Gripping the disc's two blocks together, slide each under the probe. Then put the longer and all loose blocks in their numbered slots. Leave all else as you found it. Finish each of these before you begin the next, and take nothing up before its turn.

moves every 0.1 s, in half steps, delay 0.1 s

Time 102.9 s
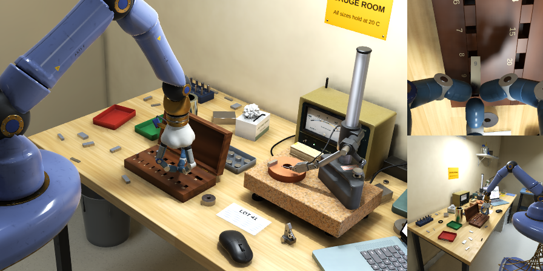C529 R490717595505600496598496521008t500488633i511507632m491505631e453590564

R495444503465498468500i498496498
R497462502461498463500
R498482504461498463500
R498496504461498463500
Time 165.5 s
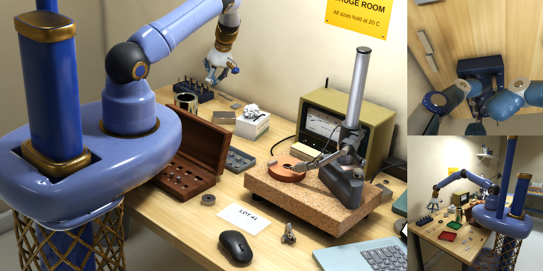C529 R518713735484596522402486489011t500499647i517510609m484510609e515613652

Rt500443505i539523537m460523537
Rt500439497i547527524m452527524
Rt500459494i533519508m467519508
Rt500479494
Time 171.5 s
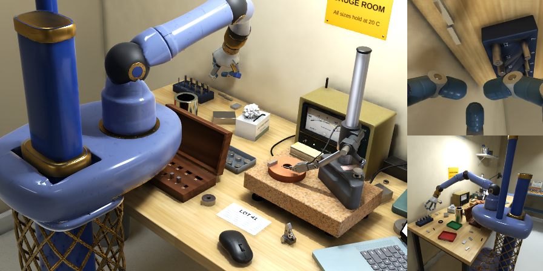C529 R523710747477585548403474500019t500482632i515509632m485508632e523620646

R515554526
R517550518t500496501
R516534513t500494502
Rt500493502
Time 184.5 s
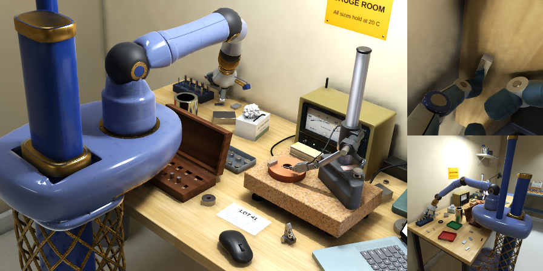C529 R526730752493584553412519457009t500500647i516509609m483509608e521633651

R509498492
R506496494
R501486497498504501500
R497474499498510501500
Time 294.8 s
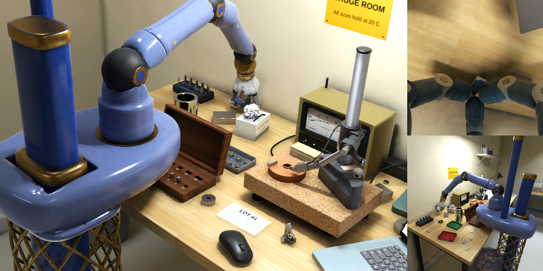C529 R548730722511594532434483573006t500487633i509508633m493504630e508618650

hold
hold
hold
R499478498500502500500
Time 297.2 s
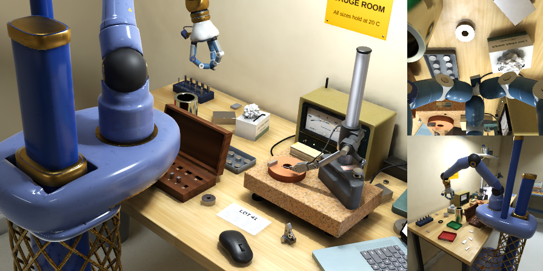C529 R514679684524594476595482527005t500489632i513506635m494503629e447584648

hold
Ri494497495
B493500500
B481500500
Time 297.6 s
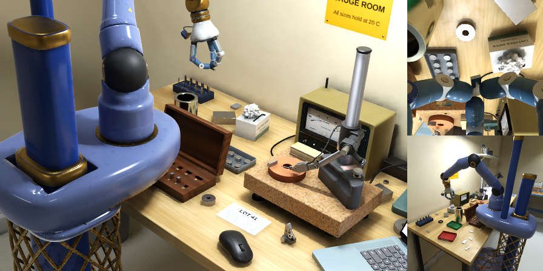C529 R514679684524594476595483527007t500488633i512507634m493504630e447584648

B468500500
B457500500
B448500500
B441500500
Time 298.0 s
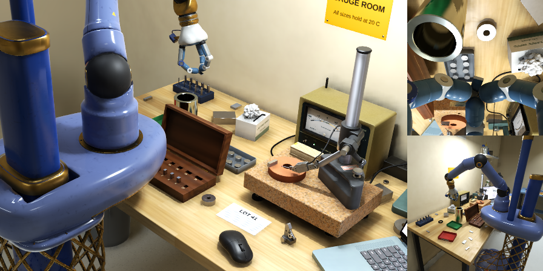C529 R503679674524594475595483527006t500488633i509508633m492504630e438585639

Ri498495498 B438500500
B438500501
B441500500
B447500500
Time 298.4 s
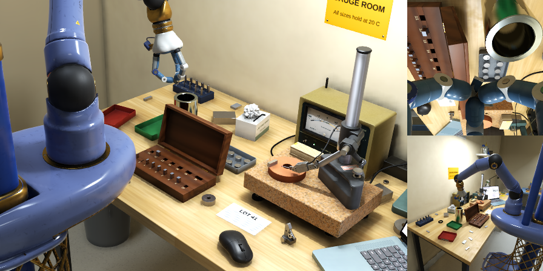C529 R484679655524594476595483527006t500487634i509507632m492504630e420585621

B457500500
B467500500
B480500500
Rt500504497i500495499 B493502500
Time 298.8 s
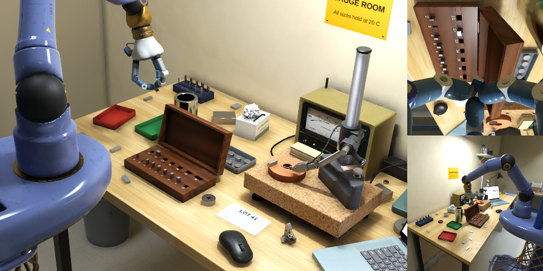C529 R471679643524594476595482527006t500487634i509507632m492504630e406584608

B499510500
B501520500
B501527500
B500526500
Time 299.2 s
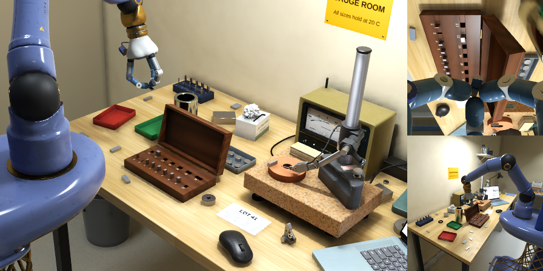C529 R467679647524594476595483527007t500487633i510507633m492504630e402584610

B500519500
R501498497 B500509500
hold
hold
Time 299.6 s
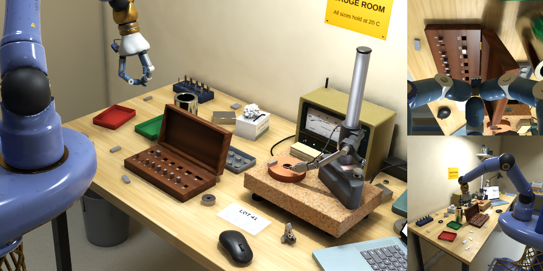C529 R462679651524594475595483527007t500488633i511507634m492504630e396585615

hold
hold
Ri496496496
hold
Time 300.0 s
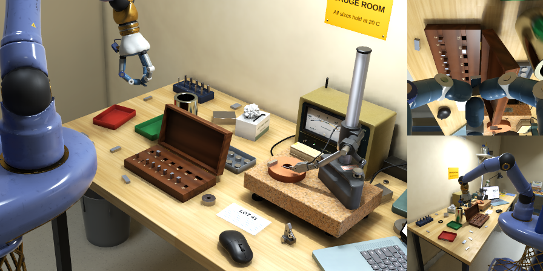C529 R462679651524594476595483527007t500488633i512507634m492504630e396584615

hold
R484488487
R464476471
R439478454
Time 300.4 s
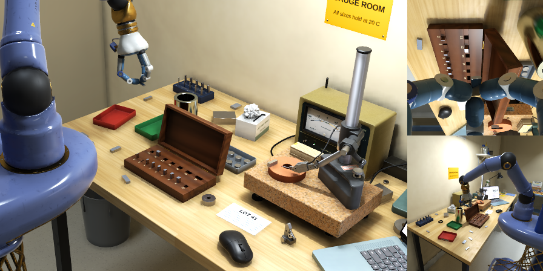C529 R460677650524594476595483527007t500488633i512507634m492504630e395583614

R420490440
R409504431t500502499i495496496
R406522428m501500500
R423556438t500503499i494495496e460494472
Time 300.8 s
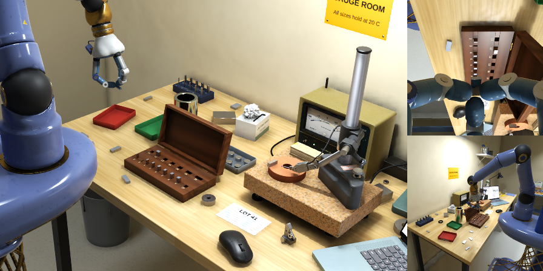C529 R443676636524594476595482527007t500488633i511507633m492504630e386574601

R445590457t500504498
R465614476i496494496m501499499
R481620486t500505496i498494497m501499499
R491622489
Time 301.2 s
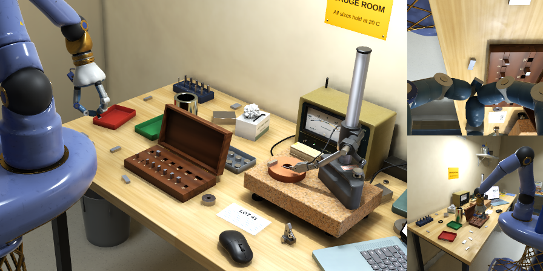C529 R432697628525594475595482527005t500487634i507507632m493504630e379577602

R493618493i498496498
R495602496
R496586498
R497570499
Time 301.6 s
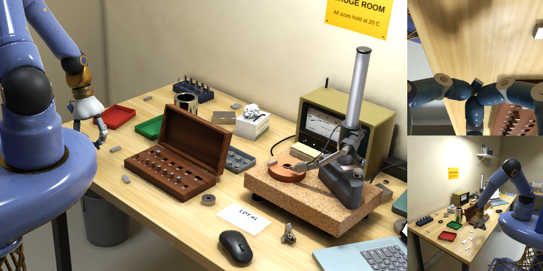C529 R431721627525593474595482527004t500487634i507507631m493503630e379592617

R499556498
R500538500
R500524500
R500518500t500504497
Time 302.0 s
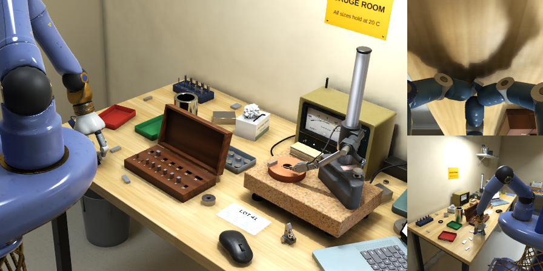C529 R430731627525594475595482527004t500487633i507507631m493503630e382601624

R500514500501500502500t500503498i500497500m499501501
R500508500
Ri500495499
Ri499494498
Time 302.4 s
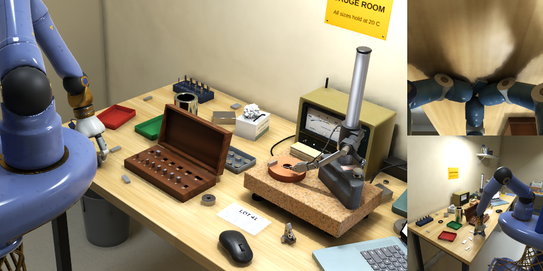C529 R430734627524594475595483527005t500488632i507509633m492504631e383603625

Ri499494497m501500500
Ri499496498
Rt500501500i500498499
Rt500499500i501500500m499500500
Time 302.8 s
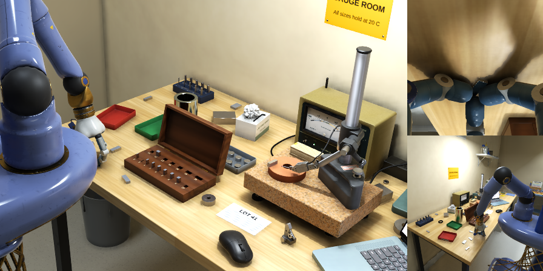C529 R430734627524594475595483527005t500488632i507509632m493504631e383603625

Rt500498500i501501500m498501500
Rt500497500i502501500m497501500
Rt500496501i503502500m497502500
Rt500493502i508504501m494504501
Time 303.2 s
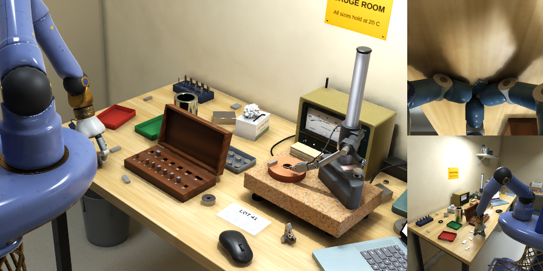C529 R430734627524594476595483527007t500487630i508509632m491505631e383603625

Rt500491502i510502501m494504501
Rt500491503i510501501m495503501
Rt500492503i508500502m497502501
Rt500493504i507499502
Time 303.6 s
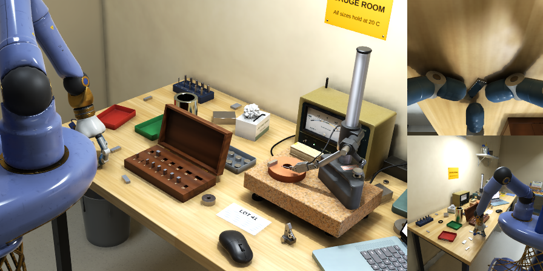C529 R431734627524594476595483527021t500481630i515511631m485509632e383603625

hold
Rt500499502i503499501m501500500
Rt500502500i498498499m504498498
Rt500503500i497497499
R500500500m503498498
R502484499502502499500t500502501
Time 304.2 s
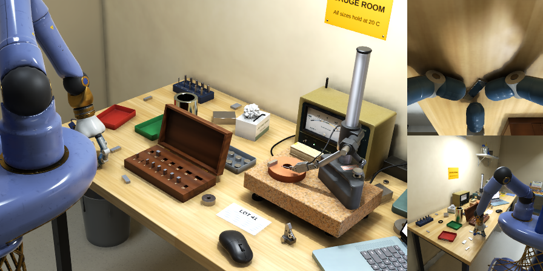C529 R430734627524594476595483527018t500482630i515509630m487508631e383602625

R502466499506506501500i498499500m502499499
R500456500513518506500t500502500
R502456499521530510500t500499502i501501503m497502503
R503452498526540514500m496502503
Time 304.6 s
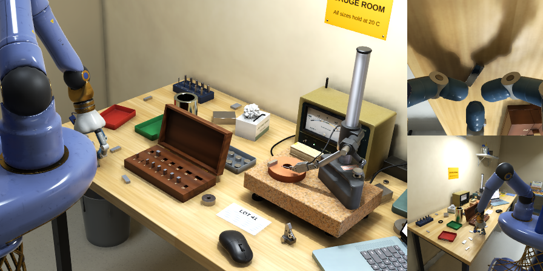C529 R430728627521596479597483520014t500484631i513507630m489507630e386596622

R503450498528546517500t500498501i502501502
R502462499527544518500
R501482497521536517500e579464467
R502506499512522511500e558492490
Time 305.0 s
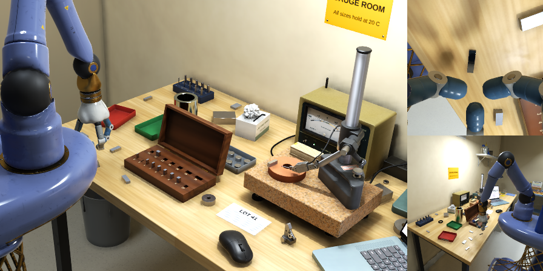C529 R430719627505600495599494487019t500482633i515508633m485509633e403581612

R502522499
R500518500
hold
hold
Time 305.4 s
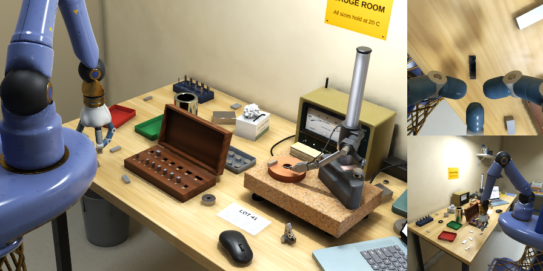C529 R430721627501600500597499477019t500482633i515509633m485509633e412581612

R501522490
R501546480498502501500
R502552477
R502544482
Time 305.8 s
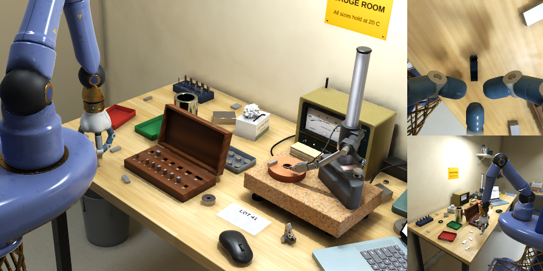C529 R430726625500600499597499476019t500482633i515509633m485509633e418584614

R501534487
R499526496
R498514501503500501500
hold
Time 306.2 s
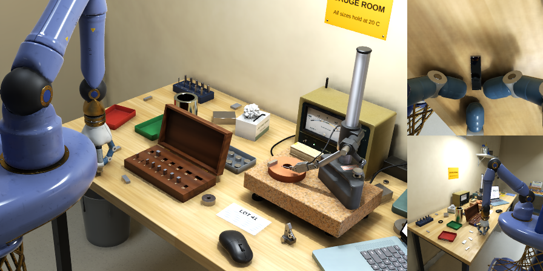C529 R431734622500600499597499476019t500482633i515509633m485509633e431591616

hold
hold
R503502501t500505500i496498500m504498500
R506502501498502501500
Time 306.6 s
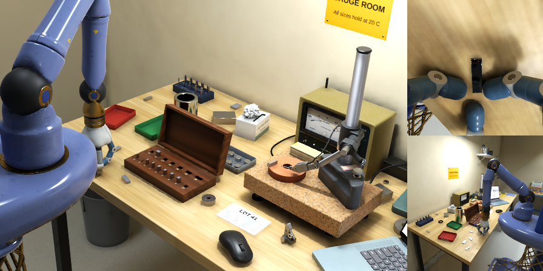C529 R430734622500600500597500476019t500483632i515509632m485509632e434591615

R506500501t500505500i496498500m504498500
Rt500504501i496498501m504498501
Rt500500499i499499499m501499499
Rm500500499
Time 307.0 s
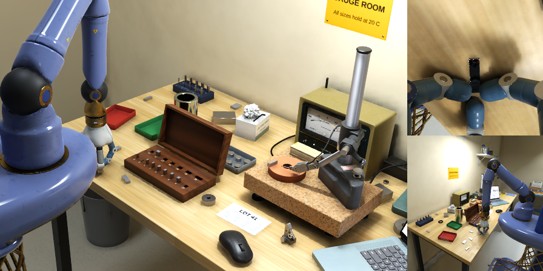C529 R431734622500600499597500476010t500487633i511507633m489506632e433591616

hold
Rt500502500i498498500m501500500
hold
hold
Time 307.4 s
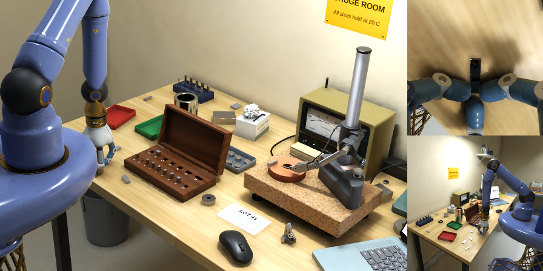C529 R431735622500600499597500475009t500487632i511507632m490506632e433591616

hold
hold
R500498500502498499500i499498499m499500500
R498494501t500501499
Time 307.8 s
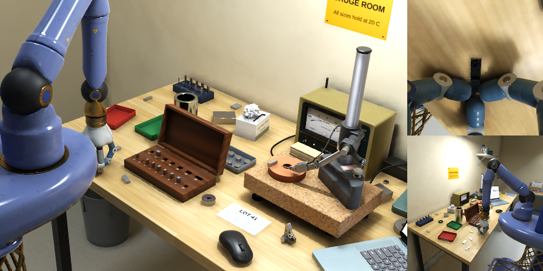C529 R431734622500600500597500476008t500487633i511507633m491506632e432591616

R499490503
R498488504
R499490506
R497490507i500499499
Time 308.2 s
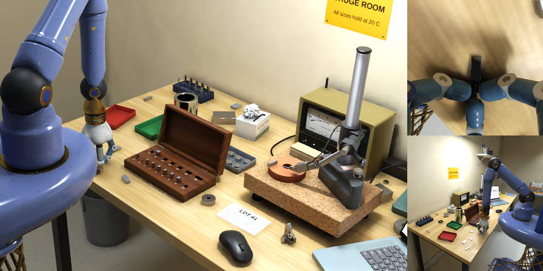C529 R431732623500600500597500476009t500487633i511507633m490506632e431589615

hold
hold
hold
hold
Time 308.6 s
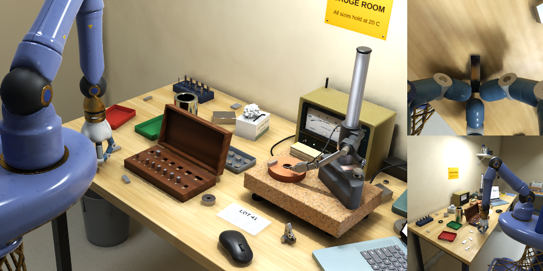C529 R431731624500600500597500476009t500487633i511507633m490506632e428588615

hold
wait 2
R512482497496494498500t500502499i498498498m501499499
R530464495489486495500i497497498
R553454496478474488500
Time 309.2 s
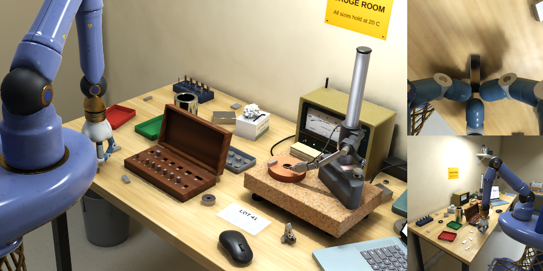C529 R432730624501600499598499478009t500487633i511507633m490506631e424587615

R576450495467466483500
R583450495460464476500m501500500
R580454495457466471500
R573460495456470467500
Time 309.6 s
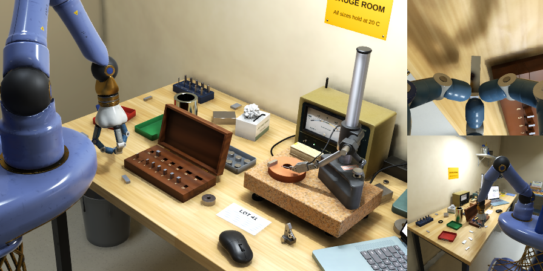C529 R446720622513597480599487501008t500487633i511507633m491505631e399590620

R564466496458474466500
R553472496463478469500
R544480497469482475500
R529502497478488481500
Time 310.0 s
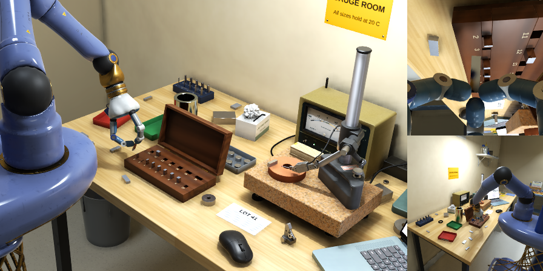C529 R461712620538583459592471526008t500487633i511507632m492505631e382604626

R518520498485494488500
R507528500
R502528499
R500518500
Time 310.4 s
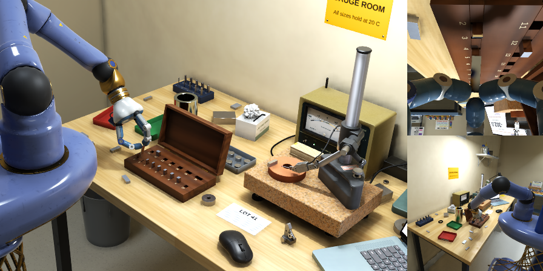C529 R465714620548573452587466535008t500487633i510507633m492505631e378615629

hold
hold
hold
R502506499505494511500
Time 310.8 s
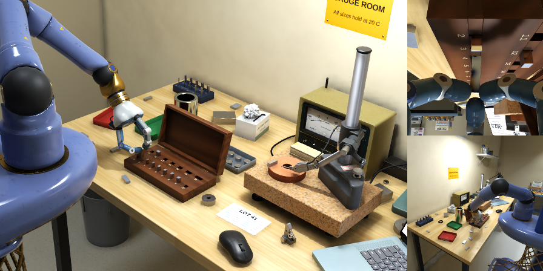C529 R465717620548573452587466535008t500487633i510507633m492505631e379617630

R503510498507490522500i499497498
R503508498507494517500
R502504499
hold
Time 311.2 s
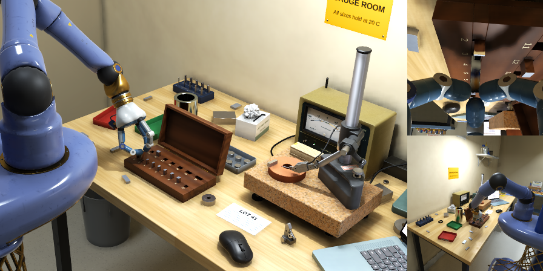C529 R466719619542580457589474538008t500487633i511507632m492505631e385611630

R500500500
hold
hold
R498500501500508500500
R498500501501514502500
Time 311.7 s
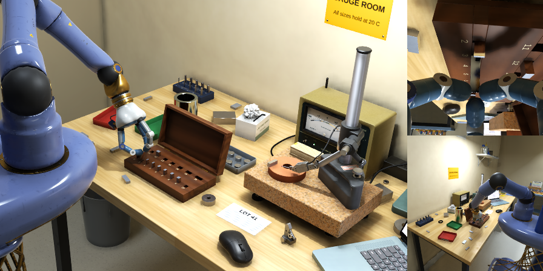C529 R465719620542580457589474538008t500487633i511507632m492505631e386610630

R501500502501510502500
hold
hold
hold
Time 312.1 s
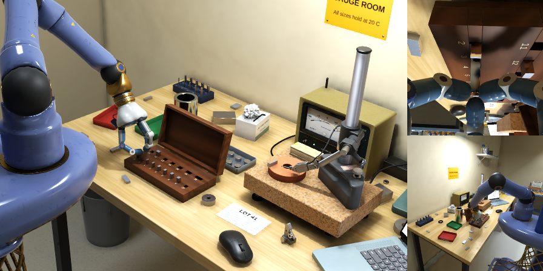C529 R465719620538581455591474532008t500487633i511507632m492505631e387611630

R499498498501502497500
R501498497
R502502496
R504504495
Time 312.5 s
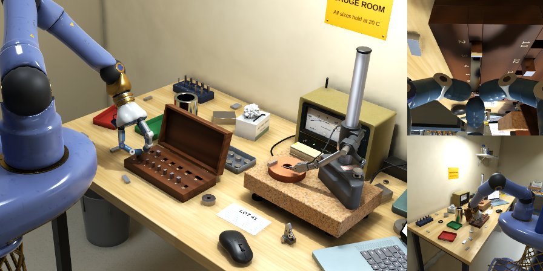C529 R465719619539580455591473531008t500487633i511507632m492505631e387611630

R504504495
R502502496
hold
R502500499
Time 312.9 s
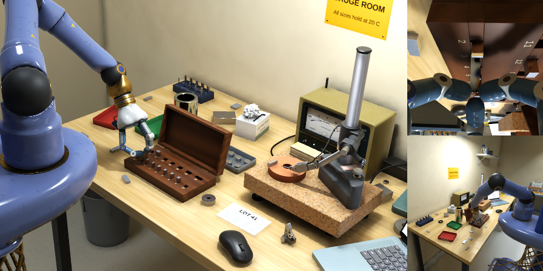C529 R466719619539580454591473531008t500487633i511507632m492505631e387612631

hold
hold
R501500502
hold
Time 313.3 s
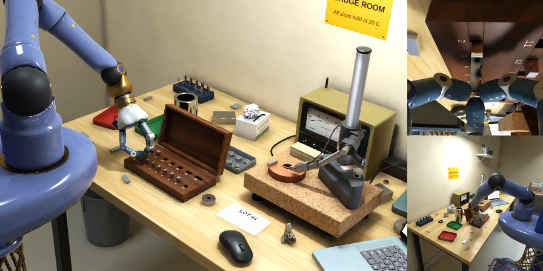C529 R466719619539580455591473531008t500487633i511507632m492505631e388612631

R502500499
R503500498
hold
hold
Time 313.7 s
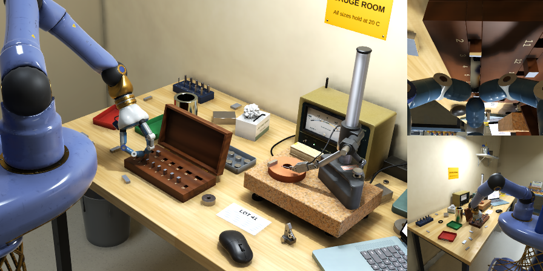C529 R467720618539580455591473531008t500487633i511507632m492505631e388612631

hold
R500502500
hold
R499502498
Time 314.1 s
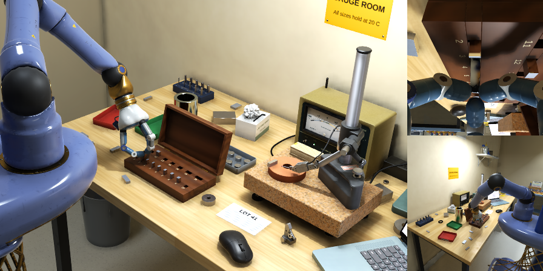C529 R467720619539580455591473531008t500487633i511507632m492505631e388612631

R497502499
hold
hold
hold
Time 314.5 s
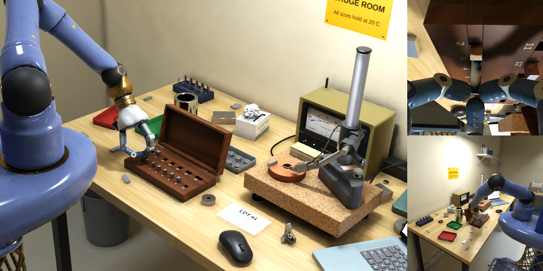C529 R466720619539580455591473531008t500487633i511507632m492505631e388612631

R499498503
R496498505
R494498506
R494500506
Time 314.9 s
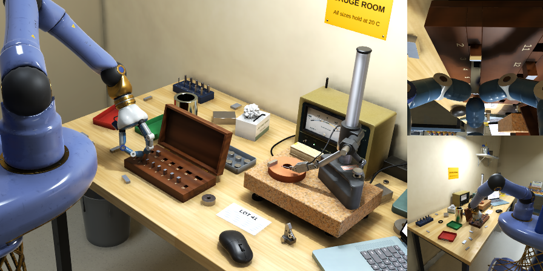C529 R466720619539580455591473531008t500487633i511507632m492505631e388612631

R494502506498500497500
R496504505493500493500
R495504503490500492500
R497504502492500491500
